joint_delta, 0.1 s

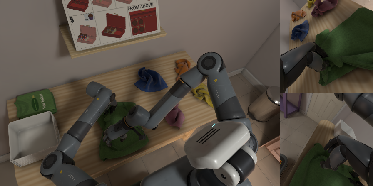R joints 104 41 -119 126 38 -18 63, 379 100 864, -1 -1 -100, 19 98 -2, 42, tips 17 18 123, 26 76 125, 6 77 125, -15 77 121. L joints 52 38 -53 92 73 -77 -31, 571 74 825, -2 30 -95, -9 95 31, 0, tips 17 -47 120, 25 -60 125, 6 -59 124, -13 -53 121. Torso joints 618. Base. Camera 63 228 1757, 48 -33 -81, -45 -89 10

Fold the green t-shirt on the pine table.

R512447498463522531477501t500500500i500500501m500500500r500500500 Lt505476487i498524490m500510495r500499500 B500500500
